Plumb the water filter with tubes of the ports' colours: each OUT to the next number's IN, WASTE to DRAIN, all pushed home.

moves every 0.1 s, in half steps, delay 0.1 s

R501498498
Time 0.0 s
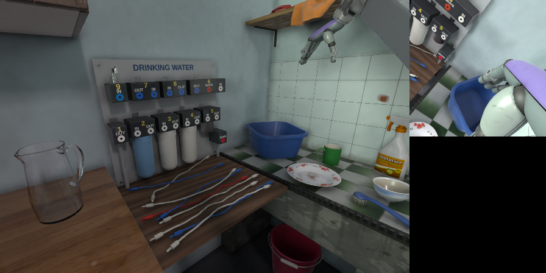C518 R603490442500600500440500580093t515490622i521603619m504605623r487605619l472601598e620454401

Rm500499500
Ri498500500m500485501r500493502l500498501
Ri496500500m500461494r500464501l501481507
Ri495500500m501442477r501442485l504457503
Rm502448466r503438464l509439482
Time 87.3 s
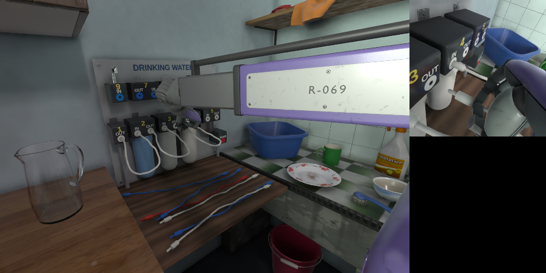C518 R474554439478590537578493563000t518539604i520553603m507533570r492529564l483531556e483511383

R491500514508508502500t502516489i503485488m500499499r500500497l500500499
Rt502512492i503489491
Rr499500498
Rl501500501
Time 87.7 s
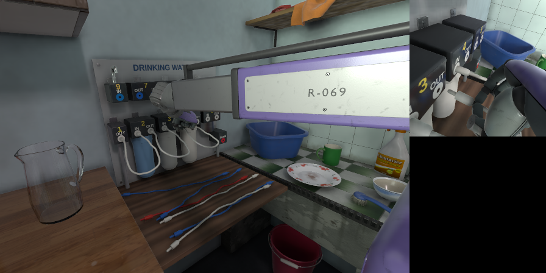C518 R472554441479589541580491559000t518539604i520553603m507532569r492529563l483531555e481512383

Rm500501501r499500500
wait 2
R504498500
Rl500500501
hold
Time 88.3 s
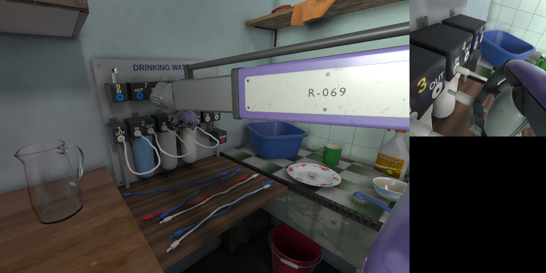C518 R473554441479589541580491560000t518539604i520553603m507533570r492528563l483531556e481512383

hold
R500498504498496499500l501500501
R496500509496490498500
R493500510496488498500
R493498510498490499500
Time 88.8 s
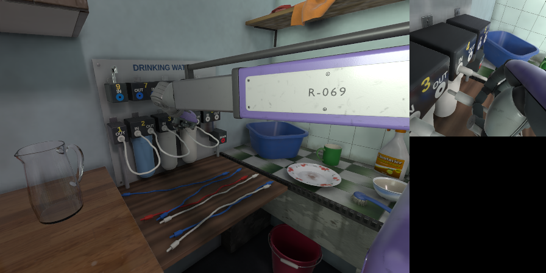C518 R471555442478590539576491564000t518539604i520553603m507533570r492528563l483531556e481512385

R493498510
R492498512
R492498512
R494498513
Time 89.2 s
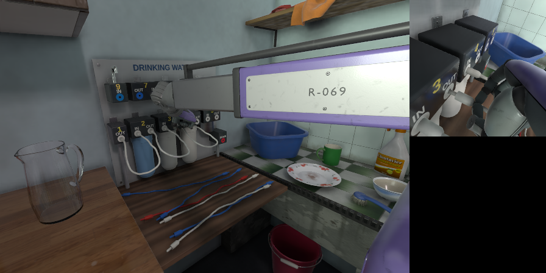C518 R469555445477590538575491566000t518539604i520553603m507533570r492528564l483531556e480512387

R493498514t502514492i503488491
R490500517t502516490i503486489
R490500517t503518488i504484487
R489500519t503520485i505482484
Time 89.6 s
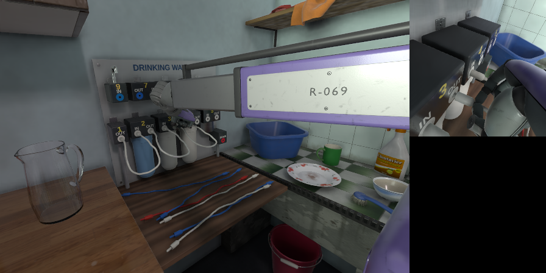C518 R469555446477590538575491565000t517539604i520553603m507533570r492528564l483531556e479512389

Rt503522483i505481482
Rt504524481i506479480
R495502511
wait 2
R497502507
